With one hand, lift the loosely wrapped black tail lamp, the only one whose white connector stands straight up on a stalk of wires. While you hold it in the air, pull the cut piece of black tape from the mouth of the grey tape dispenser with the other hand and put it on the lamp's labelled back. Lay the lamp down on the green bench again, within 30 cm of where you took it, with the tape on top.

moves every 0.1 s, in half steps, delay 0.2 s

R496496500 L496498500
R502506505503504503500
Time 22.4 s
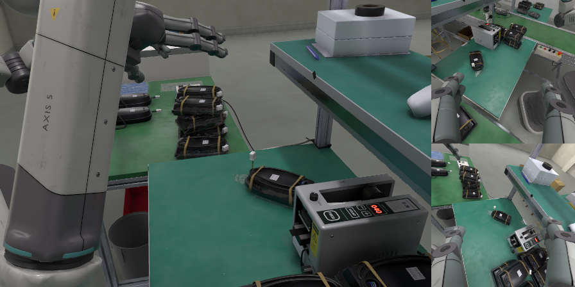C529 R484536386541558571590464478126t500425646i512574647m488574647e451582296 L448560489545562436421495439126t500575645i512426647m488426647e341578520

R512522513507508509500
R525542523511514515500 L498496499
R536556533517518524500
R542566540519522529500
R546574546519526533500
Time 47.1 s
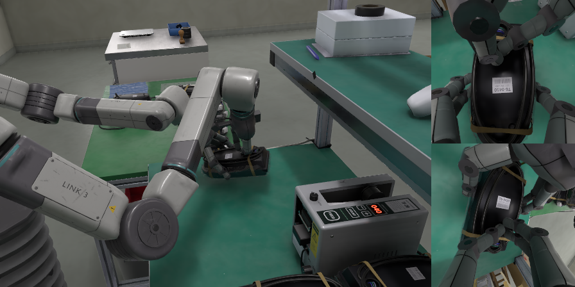C529 R514621465503591541474461588000t500495645i512508647m488508646e464603366 L504634466563577487481500402092t500555646i512444646m488447647e372591487

Ri500501500m500501500
Rt500498500i500501500m500502500
Rt500497500i500502499
R498498499t500496501i500502500m500503500
Rt500487501i500508499m500509500
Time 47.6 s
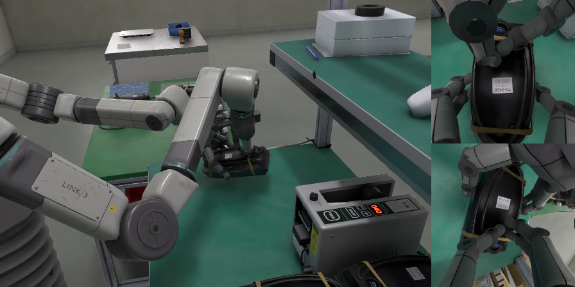C529 R514621465503591541474461588000t500495644i512510647m488510647e464603366 L504634465563576487481500402092t500555646i512445646m488447647e372591487

Rt500482502i500510500m500513500
Rt500480502i500507499m500513499
Rt500483503i500503500m500510500
Rt500485502i500499500m500501500
Rt500488502i500499500m500495500
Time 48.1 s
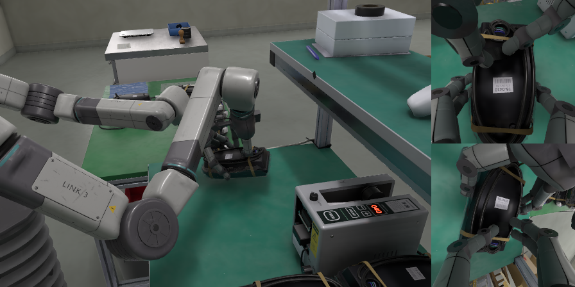C529 R514621465503591541474461588021t500483643i512519647m488522646e464603366 L504634465563577487480500402092t500556645i512445646m488448647e372591487

Rt500489503
Rt500491503m500496500
Rt500492503
Rt500493503
Rt500494503
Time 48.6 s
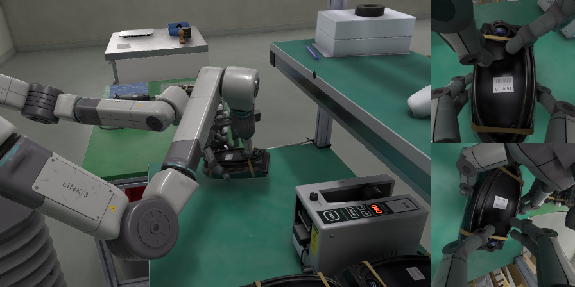C529 R514620465503591541474461588025t500477644i512519647m488519646e464603366 L504634465563577487480500402092t500556645i512446647m488448647e372591487

Rt500494503
Rt500494503
Rt500494503
Rt500494503
R496504499t500494502
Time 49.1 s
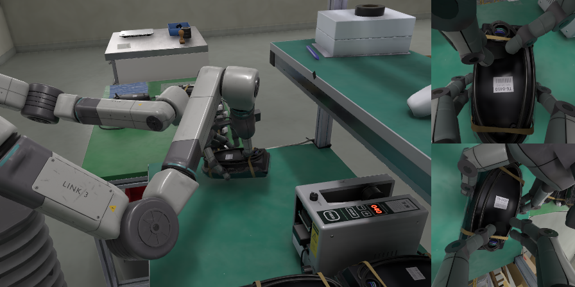C529 R514620465503591541474461588023t500479646i512519647m488518646e464603366 L504634466563577487480500402092t500556645i512446647m488448647e372591487

Rt500495502
R496504500
R495502502t500495501
R494502504
R493502506
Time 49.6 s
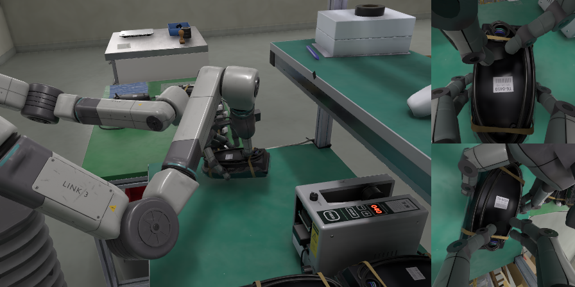C529 R514620465503591541474461588022t500479646i512519647m488518646e464603366 L504634466563577488481500402092t500556645i512446647m488448647e372591487

R493500506t500496501
R493500506t500497501
R496500505
R494500504t500499501
R495500502
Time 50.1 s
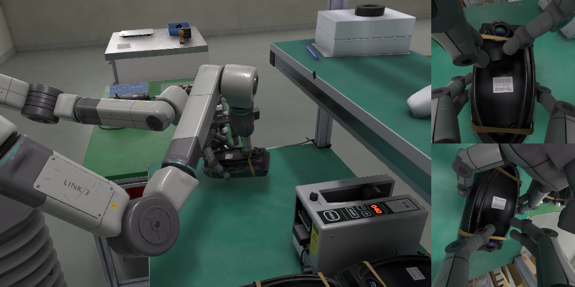C529 R514620467503591541474461589024t500477646i512519647m488518646e464603367 L504634466563577488481500402092t500556645i512445647m488448647e372591487

Rt500501500
hold
Rt500502500
Rt500502500
hold
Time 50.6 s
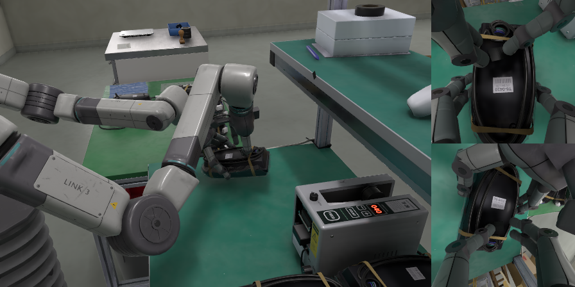C529 R514619467503591541474461589024t500478646i512519647m488518646e464603368 L504634466563577488481500402092t500556645i512445647m488448647e372591487

R496498500t500495499i500506500m500506500
R496492500t500488499i500512500m500512500
R497482497t500484499i500513500m500513500
R500474489t500484500
R507466477t500487500
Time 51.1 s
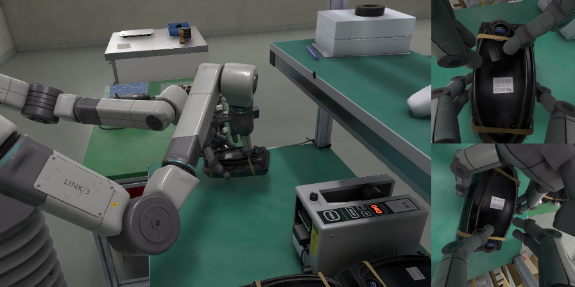C529 R514619467503591541474461589035t500474645i512526647m488526646e464602368 L505633465563576487481500402092t500556645i512446647m488448647e372591487

R509460465t500490500
R513458449 Li500523500m500521499
R516460437t500502501
R519468428t500507501
R519476428e503498465
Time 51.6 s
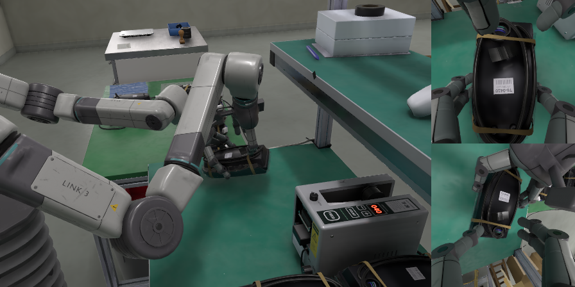C529 R516610459503591541474461588057t500458645i512533647m488532646e466601364 L505633466564576487480500402092t500557645i512446647m488449647e372591487

R518480438t500504500
R512486453e507492471
R508488469e511488472
hold
hold
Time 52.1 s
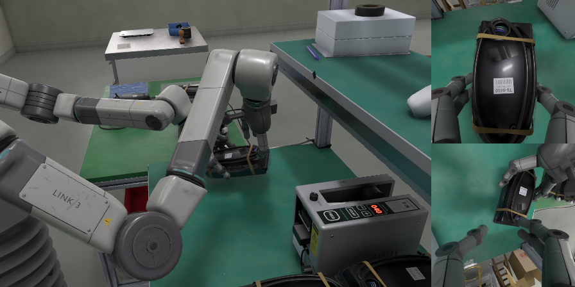C529 R521606443503591541474461588050t500465645i512533647m488532646e467600354 L504633465563576487481500402092t500557645i512446647m488449647e372591487

R496496500
hold
hold
hold
hold
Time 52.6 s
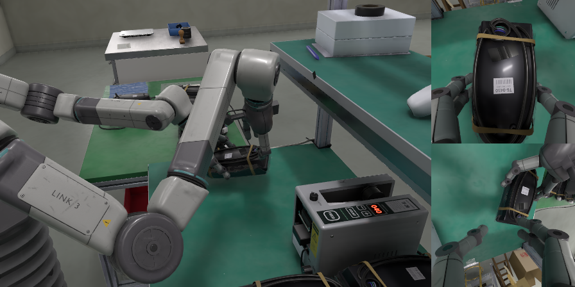C529 R522605442503591541474461588050t500465645i512533647m488532646e468599352 L504633466563576487481500402092t500557645i512446647m488449647e372591487

hold
hold
L496502499500500504500
L496512499501500509500
L497520501503500514500
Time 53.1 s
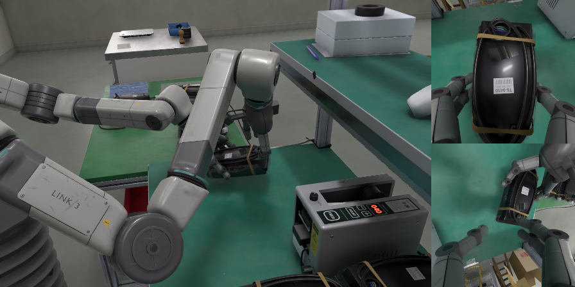C529 R522605442503591541474461588050t500465645i512533647m488532646e468599352 L504633465563576487481500402092t500557645i512446647m488449647e372591487

L497524503504500517500
L498524499503500519500
L496524500503500519500
L496518499503500514500
L496514500502500507500
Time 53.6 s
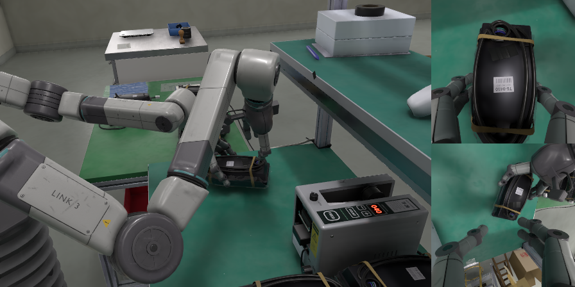C529 R522605442503591541474461588050t500465645i512533647m488532646e468599352 L504640465552585489480499402092t500557645i512446647m488449647e377588483

L496508500
L496506500
L496500499500500500500
hold
hold
